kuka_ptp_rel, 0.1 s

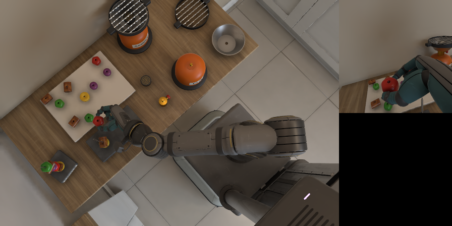R joints -32 -7 21 124 102 -33 -15, 409 319 207, 45 69 -57, 84 -54 1, 16, tips 13 18 104, 13 56 105, 6 38 53. Torso joints 528. Base. Camera 182 243 1084, 12 -11 -99, -66 -75 0

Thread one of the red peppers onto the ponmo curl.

PTP_REL {A1 -0.71, A2 -0.66, A3 0.75, A4 0.27, A5 1.02, A6 -1.16, A7 -0.07}
GRIP(1.2)
